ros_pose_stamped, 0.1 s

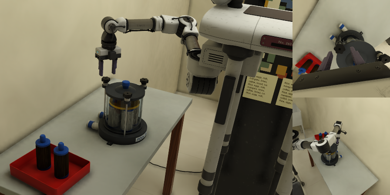R 697 -62 291, 0 -1 -100, -52 -85 0, 56. Base. Camera -6 1224 880, 32 -84 -43, -91 -40 9
pose: {position: {x: 0.6970, y: -0.0617, z: 0.2908}, orientation: {x: 0.962, y: -0.272, z: 0.003, w: 0.002}}
gripper: {position: 0.0559}
base: {forward: 0.0000, left: 0.0000, turn_left: 0.000}

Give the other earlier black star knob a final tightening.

pose: {position: {x: 0.6750, y: -0.0746, z: 0.3008}, orientation: {x: 0.996, y: -0.092, z: -0.001, w: 0.002}}
